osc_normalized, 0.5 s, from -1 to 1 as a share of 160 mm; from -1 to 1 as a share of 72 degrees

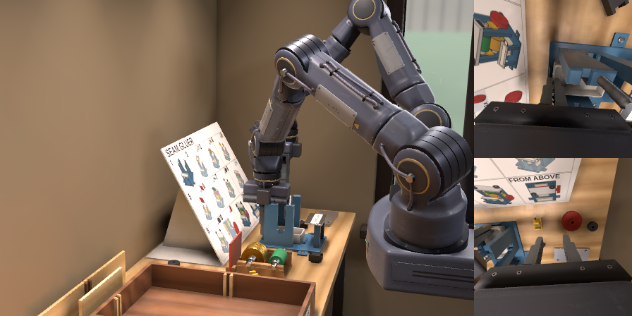R 432 -298 113, 0 0 -100, 1 -100 0, 36. L 440 -123 33, 0 1 -100, -100 0 0, 2. Base. Camera 105 1397 552, 26 -94 -21, -96 -27 2

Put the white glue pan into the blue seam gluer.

[0.000, 0.000, 0.000, 0.000, 0.000, 0.000, 0.35, 0.001, 0.001, -0.004, 0.000, 0.000, 0.000, 0.75, 0.000, 0.000, 0.000]
